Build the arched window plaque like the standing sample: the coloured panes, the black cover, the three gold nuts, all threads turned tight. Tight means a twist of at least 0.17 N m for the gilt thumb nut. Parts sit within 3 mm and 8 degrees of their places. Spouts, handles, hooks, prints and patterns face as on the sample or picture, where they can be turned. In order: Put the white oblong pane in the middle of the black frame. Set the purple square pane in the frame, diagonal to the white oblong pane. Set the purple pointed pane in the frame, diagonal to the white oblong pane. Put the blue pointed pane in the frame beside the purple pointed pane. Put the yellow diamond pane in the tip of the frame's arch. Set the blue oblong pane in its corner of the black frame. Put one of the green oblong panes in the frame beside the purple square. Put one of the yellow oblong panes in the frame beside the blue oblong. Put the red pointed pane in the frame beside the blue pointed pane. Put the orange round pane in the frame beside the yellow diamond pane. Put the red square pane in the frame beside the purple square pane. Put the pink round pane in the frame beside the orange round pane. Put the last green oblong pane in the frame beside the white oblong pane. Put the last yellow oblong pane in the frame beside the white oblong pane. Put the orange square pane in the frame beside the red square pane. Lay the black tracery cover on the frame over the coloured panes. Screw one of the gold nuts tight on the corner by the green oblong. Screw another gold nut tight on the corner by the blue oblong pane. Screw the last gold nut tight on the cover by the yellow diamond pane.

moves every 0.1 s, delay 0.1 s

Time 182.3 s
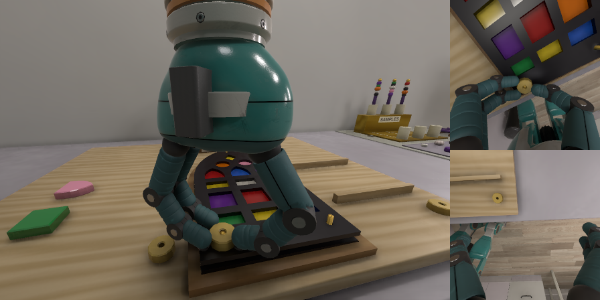C519 R589512289499600501597500523126t500406633i512593634m488593634e637444232 L500530281501600501594500465018t500519629i512482632m488485631e438436300

L500500501500488500500
L500500500500481500500t500501500
L499500499500479500500m500497500
L500500500500481500500t500499500i500501499
L500500500500489500500
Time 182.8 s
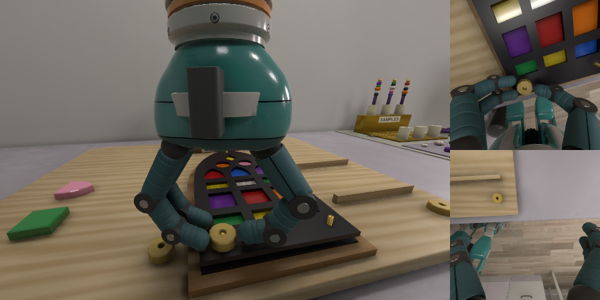C519 R589512289499600501597500523126t500406633i512593634m488593634e637444232 L500530281501600501600499495024t500522629i512479632m488481631e438435300

hold
hold
hold
L500501500t500495501i500505500m500505500
L500502500
L500502499i500505500m500505500
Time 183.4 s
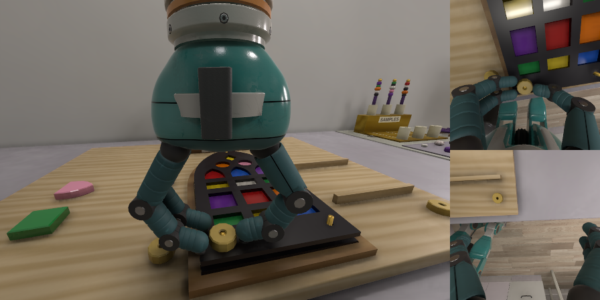C519 R589512289499600501597500523126t500406633i512593634m488593634e637444232 L501530281501600501600499498017t500518630i512483631m488484631e438435300

Lt500502500i500506500m500505500
L499501500500501500500t500495496i500506497m500506497
L499501500500503500500t500487492i500511494m500511494
L500501500500506500500t500481488i500514491m500514491
L500501500500507500500i500514491
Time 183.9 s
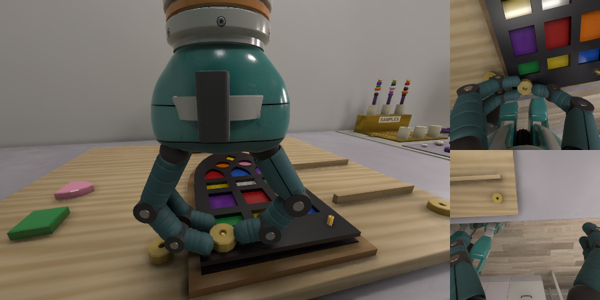C519 R589512289499600501597500523126t500406633i512593634m488593634e637444232 L500530281501600501600499493015t500518629i512485631m488486631e438436300

L500501500500507500500t500481488i500516490m500516490
L500501500500507500500i500517490
L500501500500507500500m500516491
L500501500500506500500e502498499
hold
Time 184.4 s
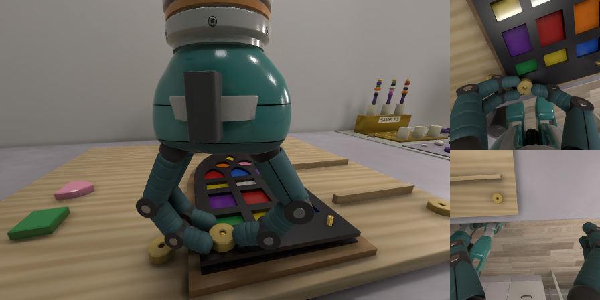C519 R589512289499600501597500523126t500406633i512593634m488593634e638444232 L500530281501600501598499482015t500517629i512484631m488487631e438435300

hold
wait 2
Rt500501501i500499501m500499501
Rt500505504i500495504m500494504
Rt500512509i500488509m500488509
Rt500516511i500484511m500484511
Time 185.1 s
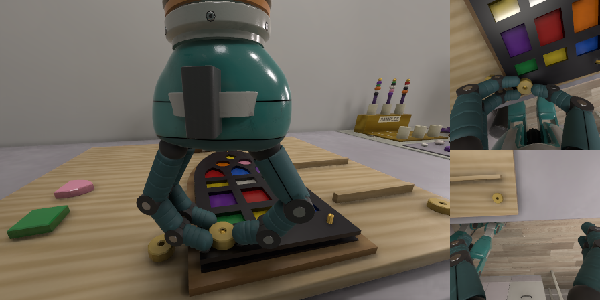C519 R589512289499600501597500523126t500413639i512586640m488586639e638444232 L500530281501600501598499482015t500517629i512484631m488487631e438435300

Rt500514509i500486509m500486509
hold
Ri500495502
hold
hold
R494501500500497500500t500508500i500492500m500491500 Lt500490495i500509496m500508496
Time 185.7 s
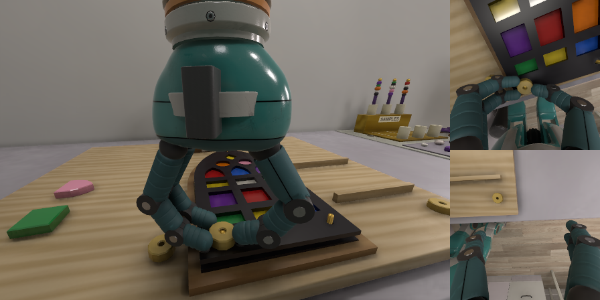C519 R589512289499600501597500523126t500425646i512574647m488574647e638444232 L500530281501600501598499482015t500517629i512484631m488487631e438435300

R486502499500493500500t500512500i500488500m500488500 L500500501t500500499i500501500m500501500
R472504499500485500500i500488500m500489500 Lt500502500i500499500m500499500
R459505498500478500500t500508499i500489499m500489499 L500498501t500503500i500497500m500497500
R448506498500473499500t500506500i500489500m500489500e486497547 L500494501t500504500i500496500m500495500
R442507497500469500500t500506500i500488500m500489500e478496555 L500488500t500508500i500492499m500490499
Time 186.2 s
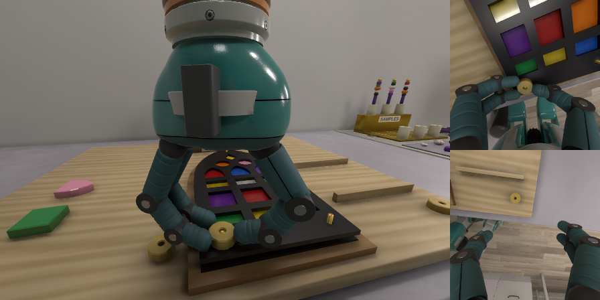C519 R572514288500600501585500552100t500440646i512556646m488556647e633444247 L500529281501600501598499481020t500520629i512482631m488484631e438434299

R439508497499468500500t500506500i500488500m500488500e471497560 L496477501t500511500i500488499m500486499
R440508497499468500500t500507500i500488496m500488497e465501560 L489468503m500488500
R440507497500468500500t500508499i500488490m500488492e457502558 L475466507
R439507497500468501500t500509500i500487485m500487486e451503553 L460470511m500497500
R438508497500468501500t500509498i500489488m500489487e446505549 L446481515499500501500
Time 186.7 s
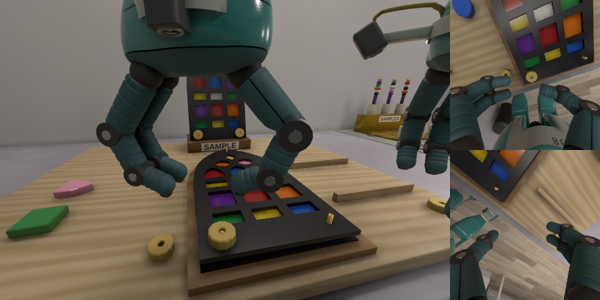C519 R542518286500600500545500589073t500449646i512538640m488539642e612444278 L493515283501600501598499481043t500531629i512471630m488471631e421426292

R439508497500468501500t500509494i500489493m500490491e443508543 L438492518
R439507497500468501500t500509490i500490497m500490496e439507536 L435498519
R440508496500468500500t500511487i500494499m500494499e437508530 L435500519
R440507496501468500500t500511489i500495500m500495500e437508523 L435500519
R441507497500468501500t500509493i500497500m500496500e440509516 L436500518
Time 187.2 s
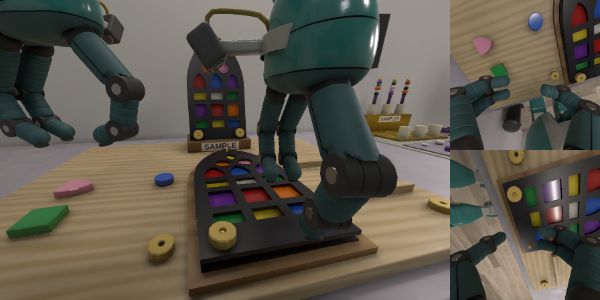C519 R506522283500600500480500598040t500467632i512523630m488524630e578448297 L455511293501600500598499481044t500531629i512470630m488470631e386433272

R447508497500472501500t500507497 L440500517500500502500
R457510497500477501500t500506500 L447500516
R472513499500485501500t500506500 L462500511
R486516500500492501500i500499500 L477500507
R495514500 L490500504
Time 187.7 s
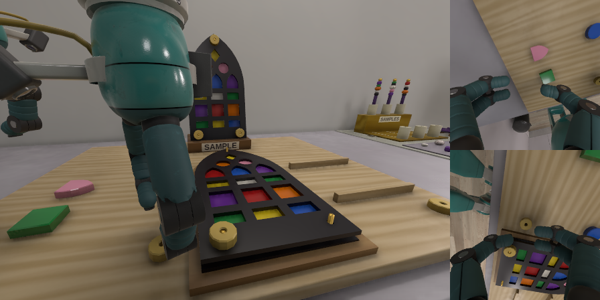C519 R486527282500600500447500585028t500476629i512521630m488521630e557454300 L432512299500600499598500481044t500531629i512470630m488470631e373440255

R499509500i500498499m500498499
R500505500500500500500t500503499i500496499m500496499 L500500500
Rt500501500i500501500m500500501
Rm500501501
Ri500502501
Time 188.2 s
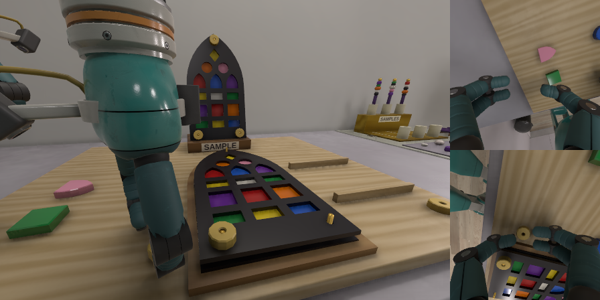C519 R485531282500600500445500584024t500479629i512519630m488519630e557456300 L430512300499600499598501481044t500531629i512470630m488470631e373440255

R501500500
R502501499
R502504499
R501506499
R501507499
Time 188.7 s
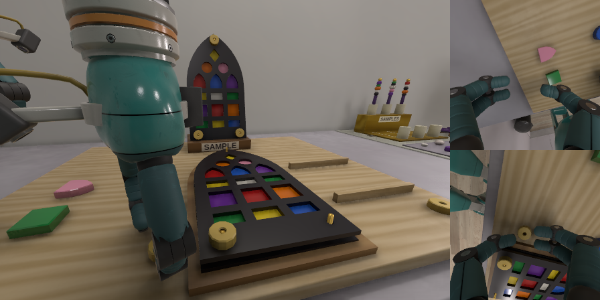C519 R486532281499600500445500584025t500478629i512521631m488521631e557457300 L430512300499600499598501481044t500531629i512470630m488470631e373440255

R501506500
R500505500
hold
R500501500
hold
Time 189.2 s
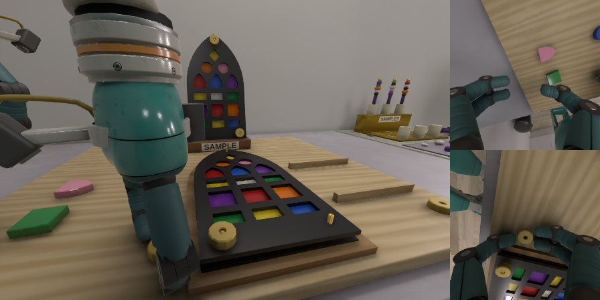C519 R486535281499600500445500584025t500478629i512521631m488521631e557458300 L430512300499600499598501481044t500531629i512470630m488470631e373440255

hold
Rt500505500i500495500m500495500
R500501500
Rt500505500i500495500m500495500
Rt500503500i500495500m500495500
Rt500497500i500499500m500495500
Rt500499499i500499499m500499499
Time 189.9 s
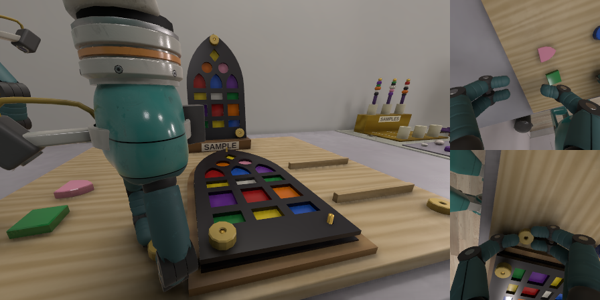C519 R486535281499600500445500584016t500483630i512516631m488515631e557458300 L430512300499600499598501481044t500531629i512470630m488470631e373440255

Rt500502498i500498498m500498498
Rt500505498i500497498
R500499500t500504499i500498499m500499499
R500498500i500497499m500498499
R500495500t500503499
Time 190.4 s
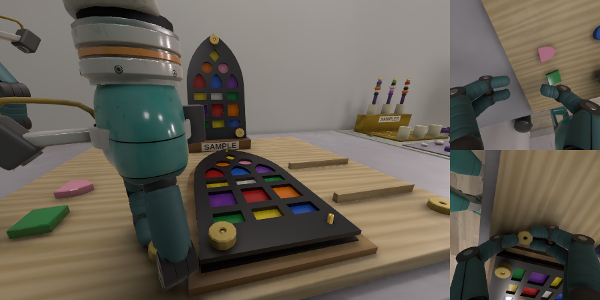C519 R486534281499600500445500584015t500483629i512515630m488515630e557458300 L430512300499600499598501481044t500531629i512470630m488470631e373440255

R500490500t500504499i500495499m500496499
R501483500
R502477500500499500500
R510477501500494500500
R522484502500488500500e523487497
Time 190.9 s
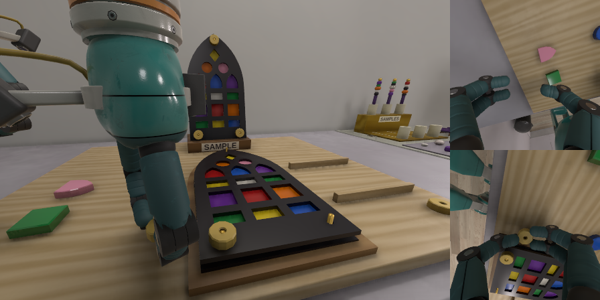C519 R488525282499600500442500582015t500483629i512515631m488514631e560452300 L430512300499600499598501481044t500531629i512470630m488470631e373440255

R536492504500481500500
R548497505500474500500
R556500505500470499500
R558500505500469499500t500505498i500495497m500496498
R552500505499472499500i500494496m500495497e554499480
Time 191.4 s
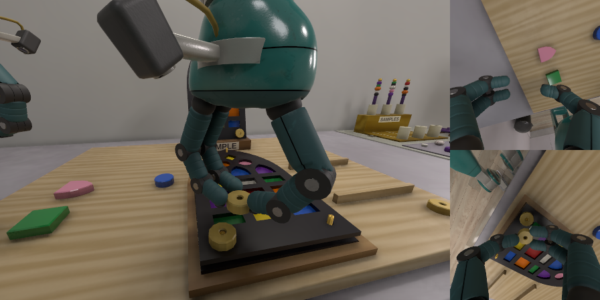C519 R514523285499600501411499546015t500483629i512515631m488514631e587452295 L430512300499600499598501481044t500531629i512470630m488470631e373440255

R542501504499477500500t500506497e541499480
R527503503500484500500e526502486
R514506502500492499500e512503494
R505507501500497499500
R501507500
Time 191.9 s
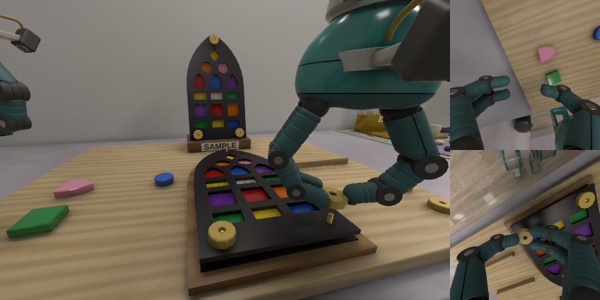C519 R527525286500600500403500522015t500483629i512515631m488514631e601452289 L430511300499600499598501481044t500531629i512470630m488470631e373440255

R500504500
R500502500
hold
hold
hold
R500501500500495500500
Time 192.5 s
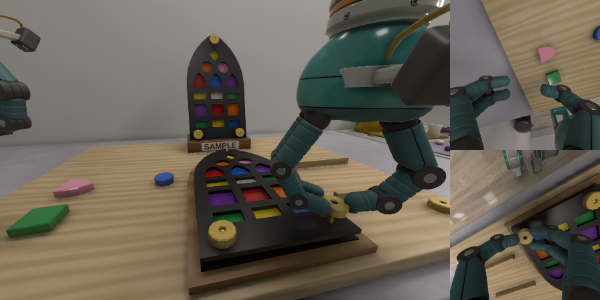C519 R527526286500600500403500522015t500483629i512515631m488514631e601452289 L430511300499600499598501481044t500531629i512470630m488470631e373440255

R500502500500490500500
R500503500500490500500
R499504501500492501500
R500504500500495501500
R500504500
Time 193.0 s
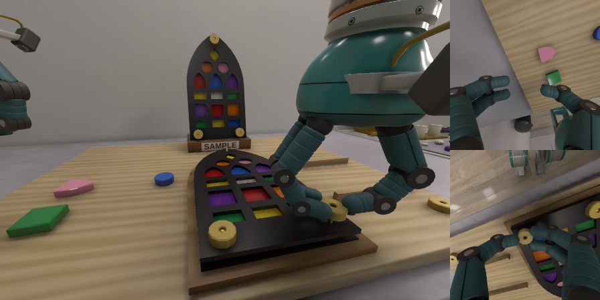C519 R527528287499600500400499507015t500483629i512515631m488514631e601454289 L430511300499600499598501481044t500531629i512470630m488470631e373440255

R500505500
R500504500
hold
hold
R500502500500523500500
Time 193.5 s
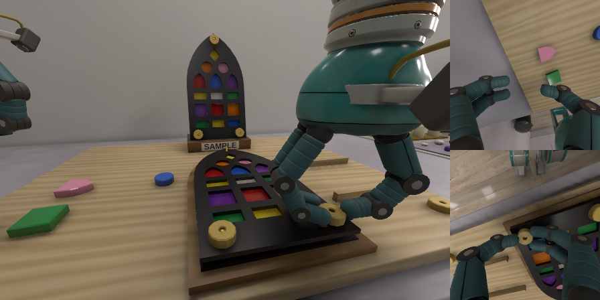C519 R527529287499600500400499507015t500483629i512515630m488514631e601455289 L430511300499600499598501481044t500531629i512470630m488470631e373440255

R500502500500546500500e499499500
R500502500500556500500
R500502500500557500500
R500502500500557500500e498500501
R500502500500556500500
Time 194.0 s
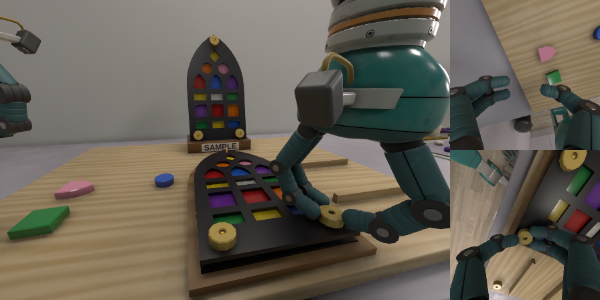C519 R527529286499600501458499591015t500483629i512515630m488514630e601454289 L430512300499600499598501481044t500531629i512470630m488470631e373440255

R500502500499556500500
R500502500499557500500e500499500
R500502500500557500500
R500502500500556500500
R500502501500557500500
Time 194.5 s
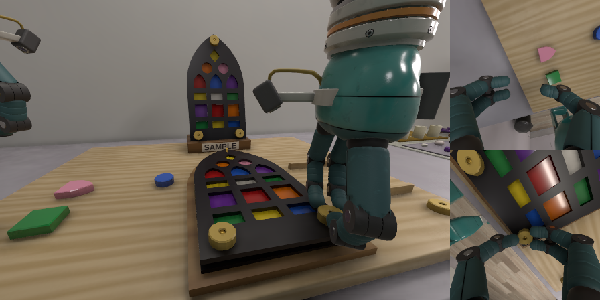C519 R527529286499600500557501582015t500483629i512515630m488514630e601455289 L430512300499600499598501481044t500531629i512470630m488470631e373440255

R500502501500557500500e497501501
R500502501500556500500
R500502501500556500500
R500502501500557500500e499499500
R500502501500557500500
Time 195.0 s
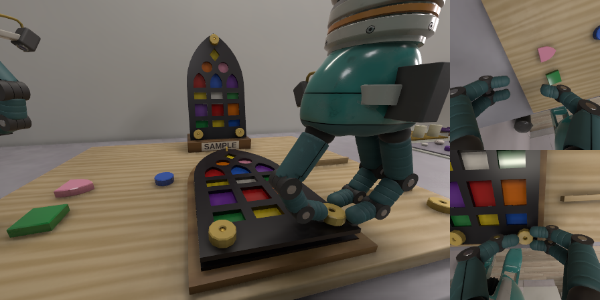C519 R527529286499600501600501492015t500483629i512515630m488514630e601455289 L430512300499600499598501481044t500531629i512470630m488470631e373440255

R500502501500557500500
R500502500500556500500e499500501
R500502500500556500500
R500501500499556500500
R500502500499556500500t500505498e500500500
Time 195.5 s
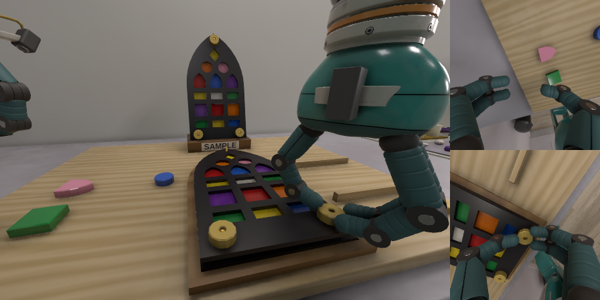C519 R527529287499600500543500410015t500483629i512515630m488514630e601455289 L430511300499600499598501481044t500531629i512470630m488470631e373440255

R500502500500557500500
R500501500500557500500
R500501500500556500500e501499500
R500501500500556500500
R500501500500556500500
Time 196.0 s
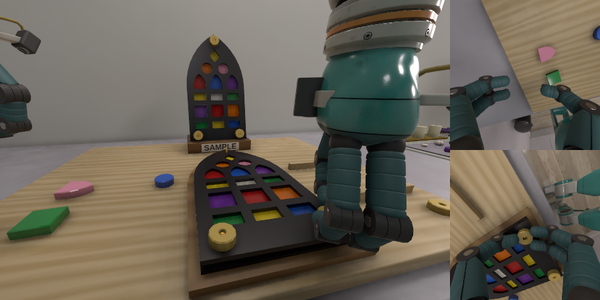C519 R527530287499600501452500412015t500483629i512515630m488514630e601455289 L430512300499600499598501481044t500531629i512470630m488470631e373440255

R500501500500556500500e499502501
R500501500500552500500
R500501499500533500500
hold
hold
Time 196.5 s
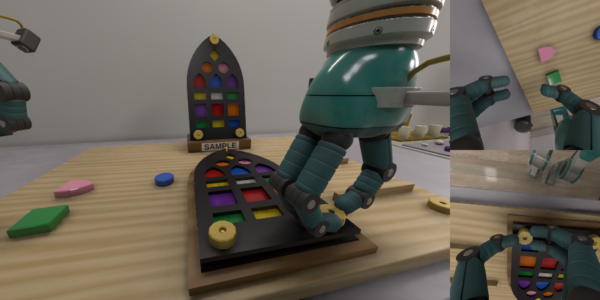C519 R527529287499600501406500465015t500483629i512515630m488514630e601455289 L430512300499600499598501481044t500531629i512470630m488470631e373440255

R500501500499500500500
hold
hold
R500501499500497500500t500504499i500495498m500496499
R500501499500495500500t500501499i500498499m500499499
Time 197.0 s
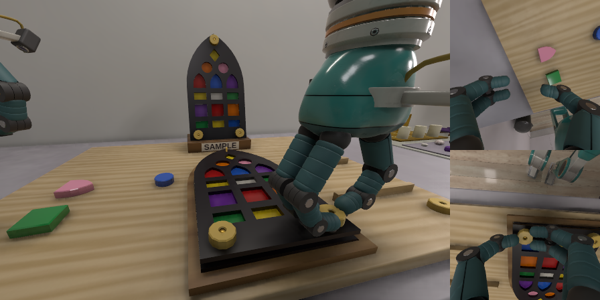C519 R527529287499600500407500464015t500483629i512515630m488514630e601455289 L430512300499600499598501481044t500531629i512470630m488470631e373440255

R500501499500492500500t500499500i500501500m500501500e499497500
R500501499500486500500t500498500i500502500m500503500
R500501499500475500500t500497500i500504500m500504500
R500501500500464500500t500497500
R500500500500454500500e500499500
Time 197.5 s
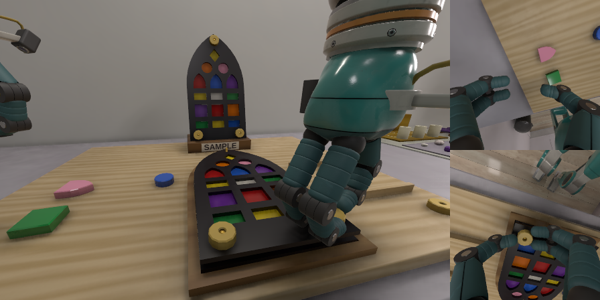C519 R527530286499600500426500433021t500479629i512518630m488517630e601455289 L430512300499600499598501481044t500531629i512470630m488470631e373440255

R500500500500448500500
R500500500500445500500m500502500
R500500500500444500500t500501500i500501500e500499500
R500500501500444500500t500501501
R500500500500444500500
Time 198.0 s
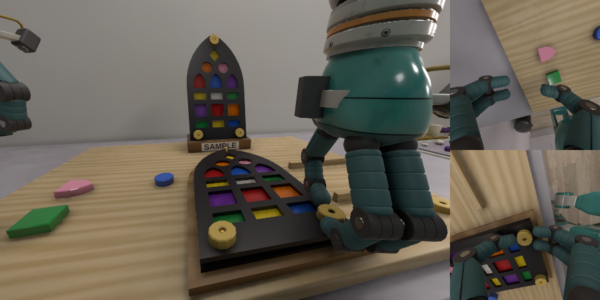C519 R527529286499600500517500401023t500479629i512519630m488520630e601454289 L430512300499600499598501481044t500531629i512470630m488470631e373440255

R500500500500444500500e500500500
R500500500500444500500
R500500500500444500500
R500500500500444500500e499500500
R500500500500444500500
